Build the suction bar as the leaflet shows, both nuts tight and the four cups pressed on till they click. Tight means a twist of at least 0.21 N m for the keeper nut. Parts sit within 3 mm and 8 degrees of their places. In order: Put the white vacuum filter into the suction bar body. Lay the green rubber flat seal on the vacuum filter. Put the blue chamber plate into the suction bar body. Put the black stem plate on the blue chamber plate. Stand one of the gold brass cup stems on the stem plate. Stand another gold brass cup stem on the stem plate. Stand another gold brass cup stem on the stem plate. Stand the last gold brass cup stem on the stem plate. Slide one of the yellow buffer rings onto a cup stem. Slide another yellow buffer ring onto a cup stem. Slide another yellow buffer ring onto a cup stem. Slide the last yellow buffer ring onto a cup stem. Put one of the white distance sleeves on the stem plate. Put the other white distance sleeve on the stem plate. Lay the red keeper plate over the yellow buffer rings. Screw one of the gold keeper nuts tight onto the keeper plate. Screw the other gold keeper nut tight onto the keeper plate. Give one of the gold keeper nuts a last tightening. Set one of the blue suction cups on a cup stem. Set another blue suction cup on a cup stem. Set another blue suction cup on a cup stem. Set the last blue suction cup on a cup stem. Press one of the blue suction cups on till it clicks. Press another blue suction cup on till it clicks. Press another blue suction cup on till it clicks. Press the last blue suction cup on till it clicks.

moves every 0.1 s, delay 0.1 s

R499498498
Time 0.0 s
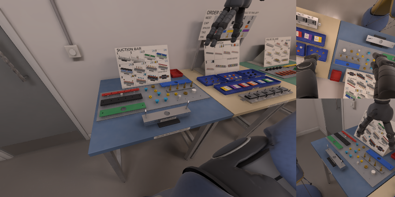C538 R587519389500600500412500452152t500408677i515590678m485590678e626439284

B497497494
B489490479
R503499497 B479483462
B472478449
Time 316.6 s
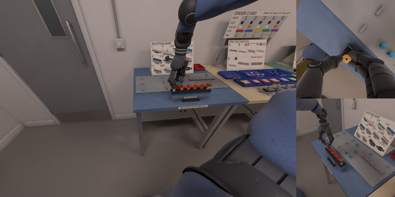C538 R539578389500600500581500558015t500481676i515518677m485518677e625456327

R499499500500547500500
R499499501500547500500
R500499501500547500500
R500499501501547500500
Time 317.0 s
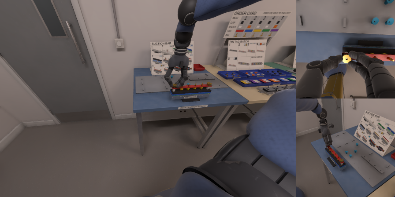C538 R539578389500600500600500501015t500481676i515518677m485518678e626458328

R500499501501547500500
R500499500500547500500
R501499500500547500500e507511507
R501499500501547500500
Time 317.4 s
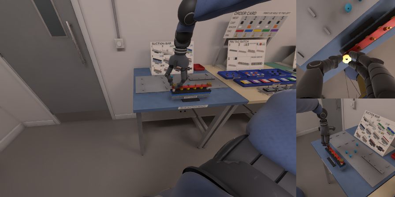C538 R539578390500600500577500436015t500481676i515518677m485518678e628461330

R501499500501547500500
R501499500500547500500
R501499500500547500500
R501499499500547500500
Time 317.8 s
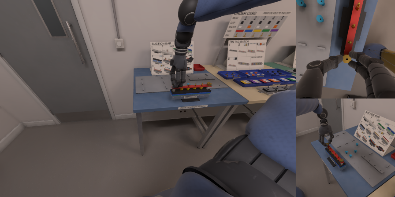C538 R539579390500600500516500401015t500481676i515518677m485519678e630464332

R501499499500547500500
R501499499500547499500e506510505
R501499499501547499500
R501499498501546500500
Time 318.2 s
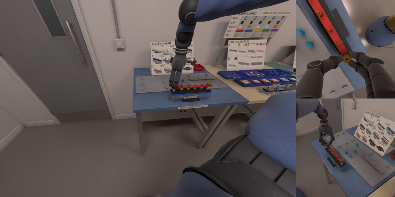C538 R540578390500600500448500415015t500482676i515519678m485519678e632467333

R501499498500546500500
R500499498500547500500
R500499498501547499500
R500499498501546499500
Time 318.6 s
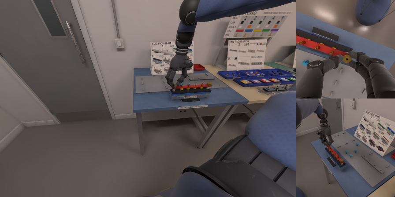C538 R540578390500600500405500469015t500482676i515519678m485519678e633470334

R499499498500545500500e501501500
R500499498500544500500e498493495
R499499498501544500500
R499499498501546500500
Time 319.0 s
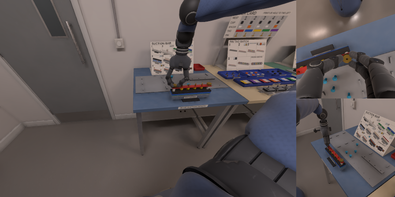C538 R540578389500600500406500535015t500482676i515519678m485519678e633469334

R499499498500546500500
R499499498500546500500
R499499499500546500500t500507498i500494498
R499499499500540500500t500503499i500497499m500498499e497495497
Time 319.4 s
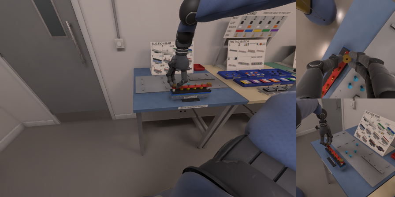C538 R540579388500600500450500587015t500481676i515518677m485519678e634470334

R499499499500530499500t500499500i500501500m500501500e493487493
R500499499501509499500t500499499i500502500m500503500
R501499499500487500500t500498499i500504500m500504500
R501499499500469500500t500498500
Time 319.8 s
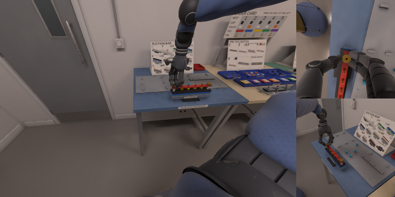C538 R540578389500600500477500597019t500479676i515520678m485520678e632466333

R501498499500458500500t500498500i500502500
R500498499500453500500i500501500
R500498499500452500500
R500498500500452500500
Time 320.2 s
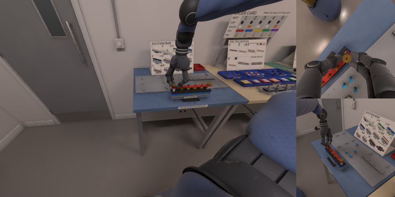C538 R540579389500600500419500558024t500477676i515523678m485523678e630464331

R500498500500452500500t500499500
R500499500500453500500e502502502
R500499500500454500500
R500499500500454500500t500499500
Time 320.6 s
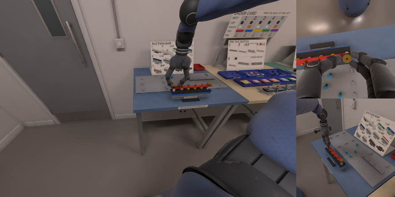C538 R540579389500600500400500500025t500476676i515523678m485523678e630463330

R499498500500453500500
R498498500500453500500
R498498500500452500500e497498500
R499499500500452500500
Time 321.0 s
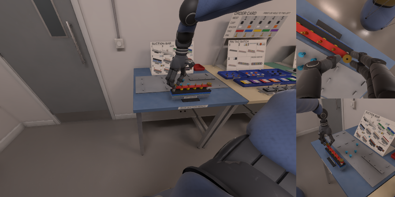C538 R540579390500600500424500435025t500475676i515523678m485523678e628460329

R499499500500453500500
R498498499500453500500
R498498499500453500500
R498498499500452500500
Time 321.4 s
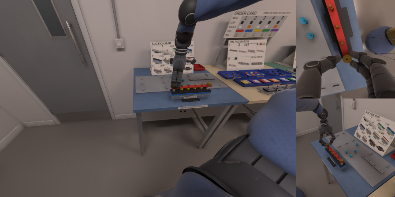C538 R540579390500600500486500401026t500475676i515523678m485523678e626458328

R498498498500452500500
R498498498501452500500
R498499498500453500500
R499498498500453500500
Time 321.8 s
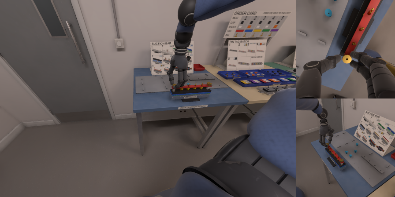C538 R539579390500600500555500417026t500475676i515523678m485523678e623454326

R499498498500452501500
R499498497500452501500
R499499497500453500500
R499499497500453500500
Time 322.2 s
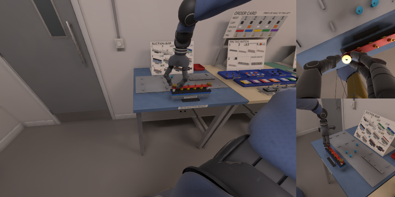C538 R539579390500600500598500482026t500475676i515523678m485523678e619450323

R500498497500452500500
R500498497500452500500
R501498497500453500500t500501500m500499500
R501499497500453500500t500504500i500496500m500496500
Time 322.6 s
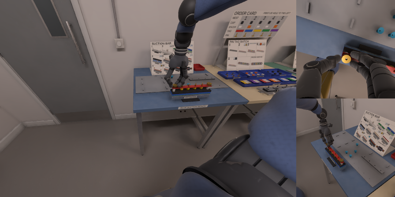C538 R539579389500600500590500544026t500475676i515523678m485523678e618448322

R501499497500452500500
R500498498500459500500t500504500i500496500m500496500e505505503
R500498498500468500500t500499500i500496500m500496500e518518512
R501499499500480500500i500501500m500499500e517519512
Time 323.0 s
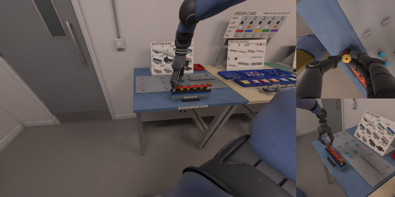C538 R539579389500600500545500589019t500479676i515520678m485519678e617446320

Rt500503499i500498499
Rt500508498i500496499m500497499
R498498498t500507498i500498499m500498499
Rt500505499i500497499
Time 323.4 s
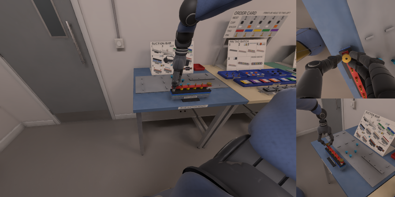C538 R539579388500600500534500594018t500479676i515520678m485518678e621450322

Ri500496499m500497499
R500498499500503500500t500506498i500495499m500496499e506507505
R499499499500513500500e515519513
R499499499500525500500t500507498m500496499e516521514
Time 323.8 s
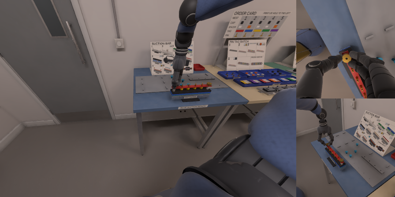C538 R539579388500600500538500592017t500479676i515520678m485518678e621451323

R499499500500537500500i500495498m500495498
R498498500500544500500t500508497i500495498m500495498
R498498500501547500500t500510496i500494498m500494498
R498499500501548500500
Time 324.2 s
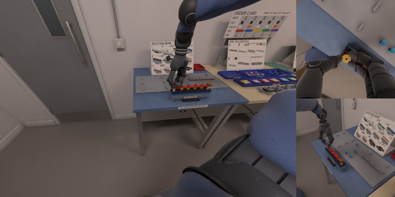C538 R539579389500600500582500557015t500480676i515518678m485517677e626457327

R499499501500548500500t500509497
R499498501500548500500
R499498501500548499500
R500499501500548499500e506510508
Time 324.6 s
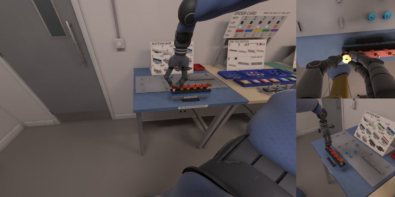C538 R539579389500600500599500489015t500480676i515518678m485517677e627460329

R500499501501548500500
R501498501501547500500
R501498501501547500500e502503501
R501499501500547500500e500499499
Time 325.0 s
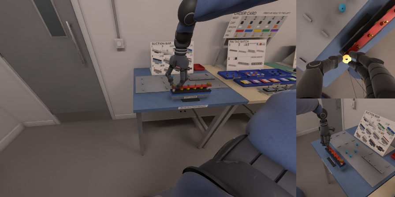C538 R539579390500600500567500426015t500481676i515518678m485518678e629463332

R501498500500546500500
R501498500501547500500
R501499500501548500500
R501498499500548499500
